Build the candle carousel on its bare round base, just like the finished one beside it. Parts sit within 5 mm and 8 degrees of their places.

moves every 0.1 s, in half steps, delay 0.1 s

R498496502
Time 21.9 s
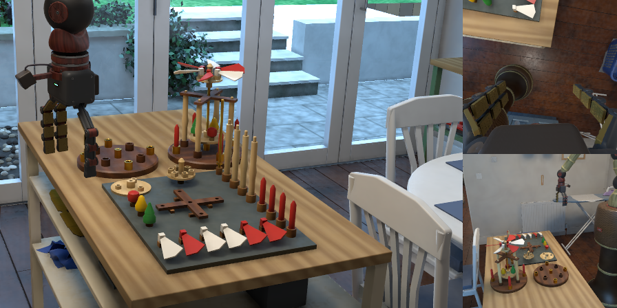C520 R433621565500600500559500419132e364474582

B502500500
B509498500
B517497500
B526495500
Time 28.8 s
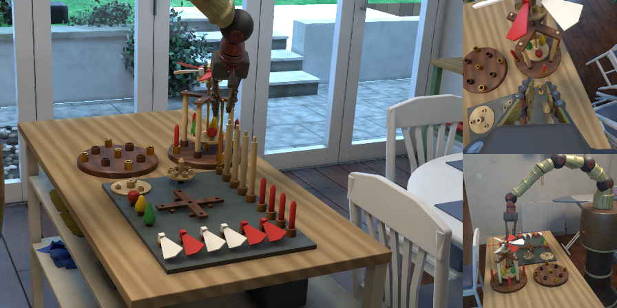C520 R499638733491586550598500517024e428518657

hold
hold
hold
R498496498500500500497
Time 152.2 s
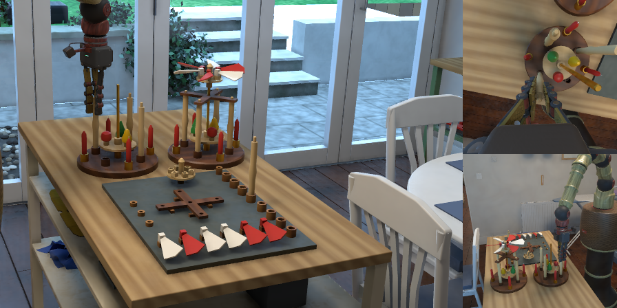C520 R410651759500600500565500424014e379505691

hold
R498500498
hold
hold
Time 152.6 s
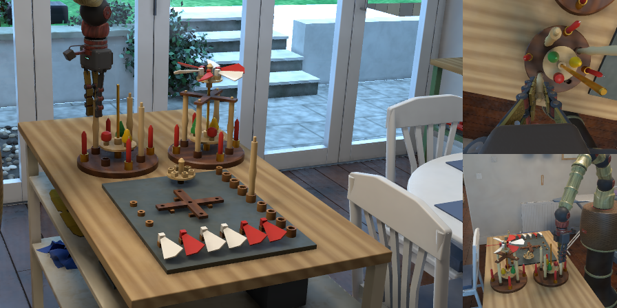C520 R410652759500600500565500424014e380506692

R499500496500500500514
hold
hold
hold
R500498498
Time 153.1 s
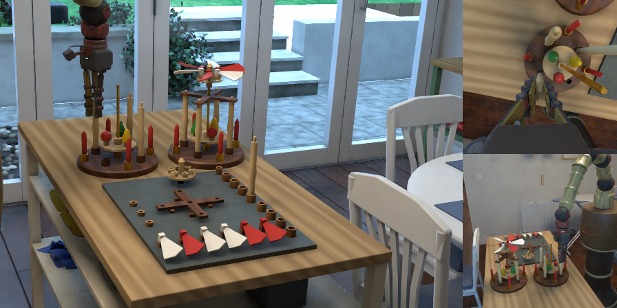C520 R409653758500600500565500424017e379507692

R500492498
R498470498
R498446498
R500426498
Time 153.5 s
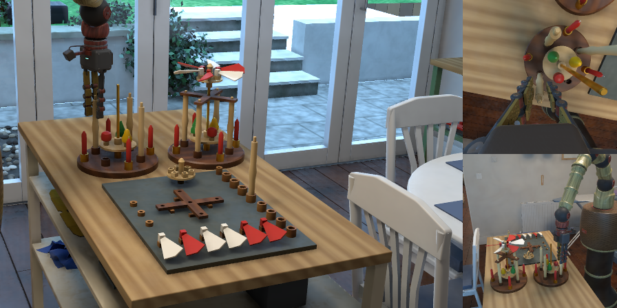C520 R410652759500600500565500424028e379506692

R499422494
R501418496
R506416493
R528418481498504500500
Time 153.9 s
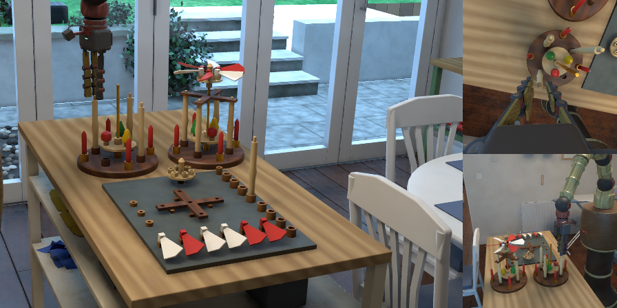C520 R410637758500600501565500424028e377497686

R555422462498508500500
R581434443500512502500
R600448431500514502500
R610466423500516500500
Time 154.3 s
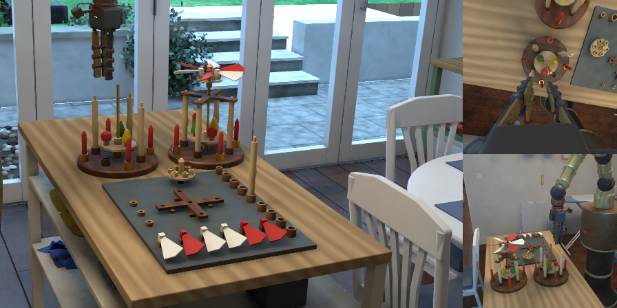C520 R419622752500600500561500421028e379488678

R613478421498516500500
R612484423498516500500
R614488424498516498500
R614494422500516498500
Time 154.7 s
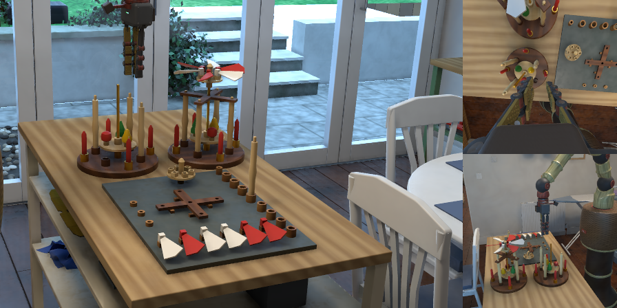C520 R443617738499600500552501415028e389487670

R615498420500516498500
R614502422500516500500
R614504422498516498500
R612510423498516498500
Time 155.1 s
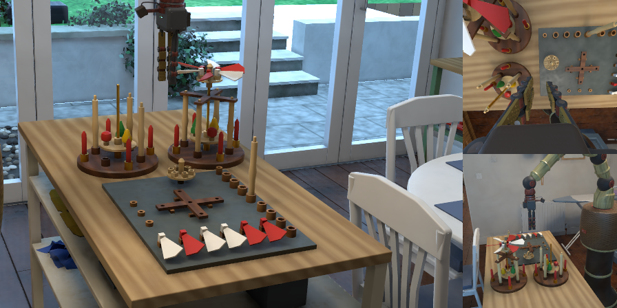C520 R466616723499600501542501409028e401490663

R612512423498516498500
R612516423500516498500
R613520421500516498500
R610526423500516498500
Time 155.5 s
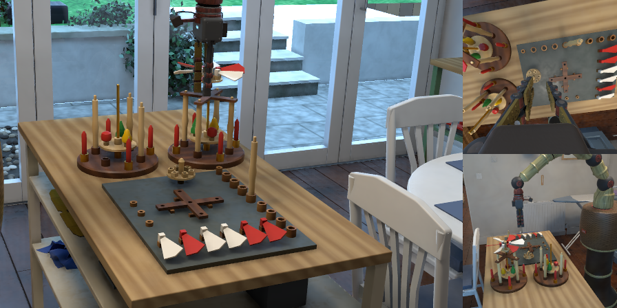C520 R490619708499600500532500405028e414497657

R608532425498516498500
R596540434498514498500
R581544445498512498500
R550546466500508498500
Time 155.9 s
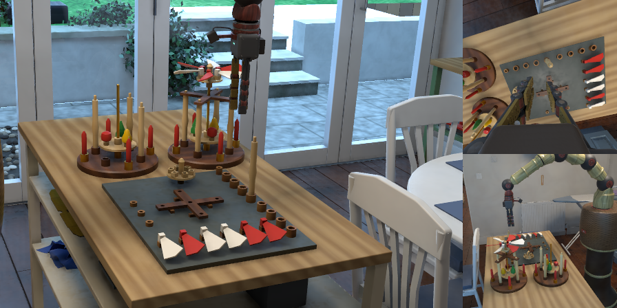C520 R512626693499600500521500402028e427510652

R524542483
R505526495
hold
hold
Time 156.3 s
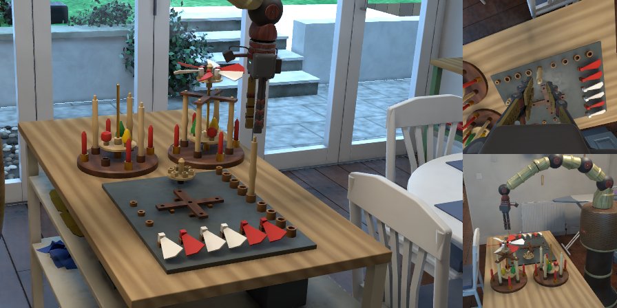C520 R520635688499600500517500402028e433519650

hold
hold
hold
hold
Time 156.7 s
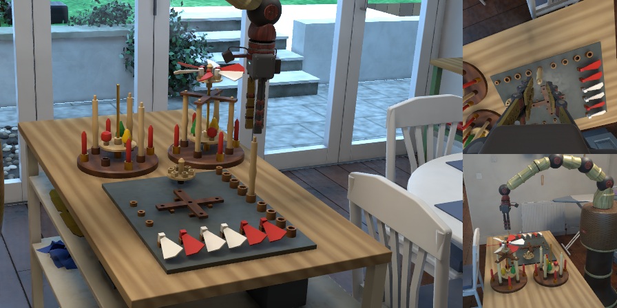C520 R520635688500600500517500402028e433518650

R493496503
hold
hold
hold
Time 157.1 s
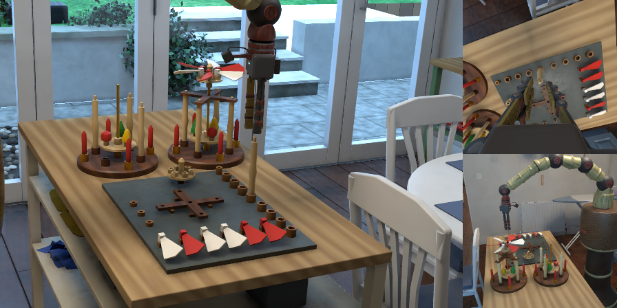C520 R520635689500600500517500402028e433518650

R498512500
R498528500
R496544499498500500500
R498548500
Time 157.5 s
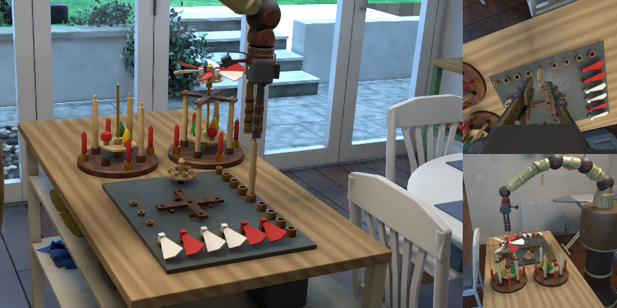C520 R520639689500600500517500402028e434520651

R496554499
R496552499
R496544499
R496532499500500498483
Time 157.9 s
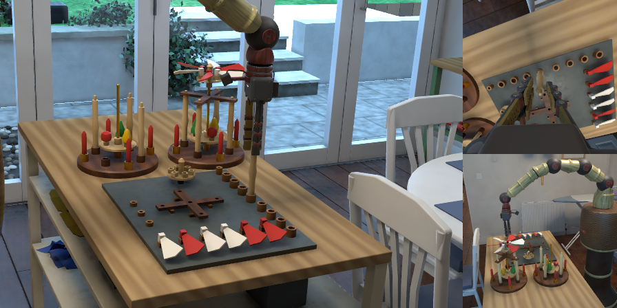C520 R520650689500600499517499402028e436527652

R496518499
hold
hold
hold
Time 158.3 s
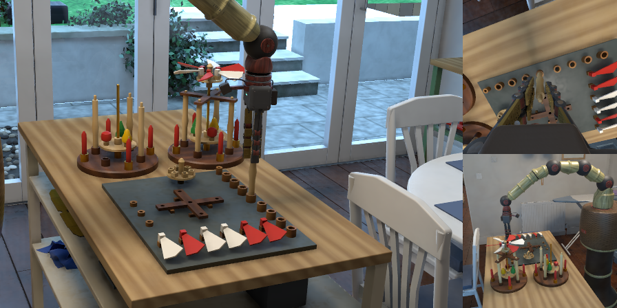C520 R520654689500600499517499402022e437530652

hold
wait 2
R498494500500500500495
R498476500
R496454499
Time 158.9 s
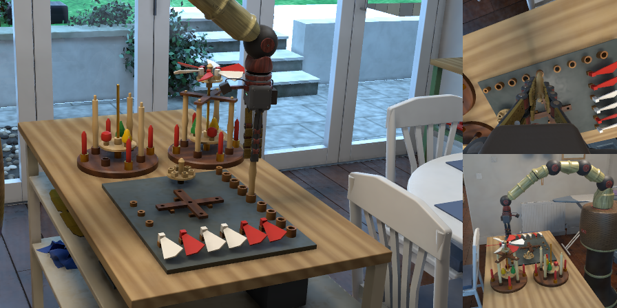C520 R520654689500600499517499402014e437530652

R485436503
R465434509500496500500
R432438521500490500500
R402446529500486502500
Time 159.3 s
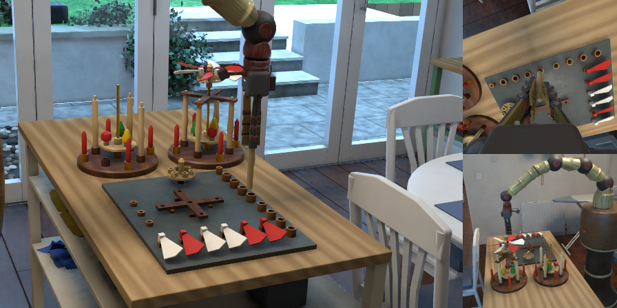C520 R517644690501600500518499402014e433521652

R378456534500484502500
R367462538500482502500
R363472539500480502500
R365478541500480502500
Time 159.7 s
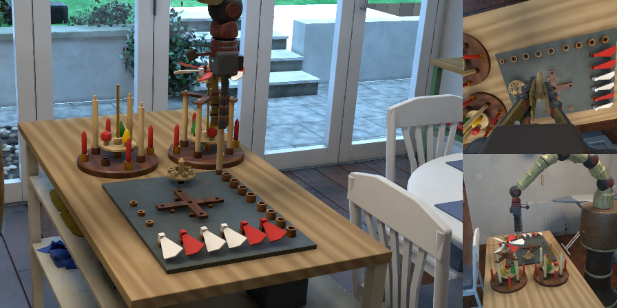C520 R495635696501600500529499404014e419503654

R367486542500482502500
R366488543500482502500
R365492547502480502500
R369494552502480502500
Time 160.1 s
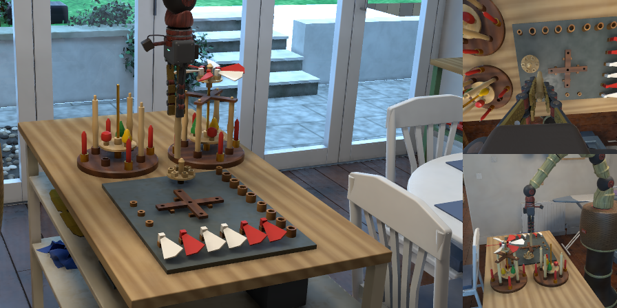C520 R468632704502600500541499409014e404492657

R370500555499480504500
R375506560500480502500
R381514569502480502500
R390520577502482502500
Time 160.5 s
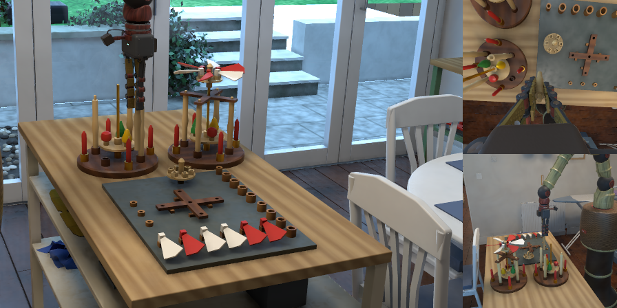C520 R441633715501600499554499416014e391487663

R406530578502484502500
R429536575502486502500
R460542555502490502500
R484540536
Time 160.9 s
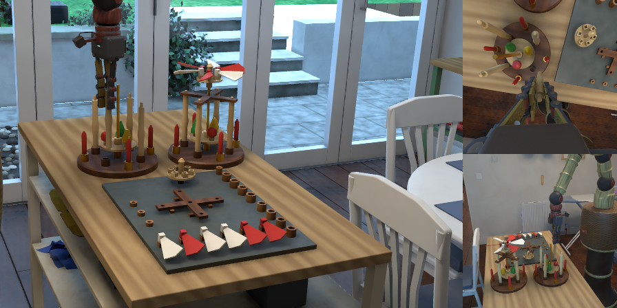C520 R422639731501600499563499423014e383490673

R497526514
hold
hold
hold
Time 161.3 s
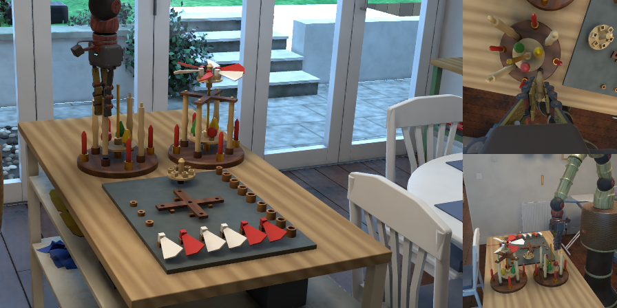C520 R420645736500600500565500424014e384495677

hold
hold
hold
R503498495
